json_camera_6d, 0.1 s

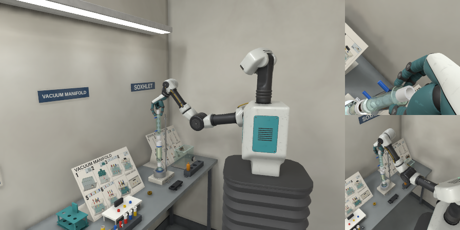R -99 -8 1540, 4 98 19, -94 -2 33, 27, tips 16 24 124, 25 66 126, 6 66 125, -10 43 56, -22 42 51. Base. Camera 766, -1 -98 -19
{"arm": {"position": [-0.099, -0.008, 1.540], "rotation": [-0.328, 0.192, -0.925, -0.944, -0.022, 0.330], "gripper": 0.027, "thumb": [0.016, 0.024, 0.124], "index": [0.025, 0.066, 0.126], "middle": [0.006, 0.066, 0.125], "ring": [-0.010, 0.043, 0.056], "little": [-0.022, 0.042, 0.051]}, "base": [0.000, 0.000, 0.000]}

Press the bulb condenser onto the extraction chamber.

{"arm": {"position": [-0.098, -0.008, 1.540], "rotation": [-0.329, 0.191, -0.925, -0.944, -0.022, 0.331], "gripper": 0.013, "thumb": [0.020, 0.055, 0.113], "index": [0.022, 0.049, 0.120], "middle": [0.005, 0.052, 0.119], "ring": [-0.011, 0.042, 0.056], "little": [-0.021, 0.042, 0.051]}, "base": [0.000, 0.000, 0.000]}
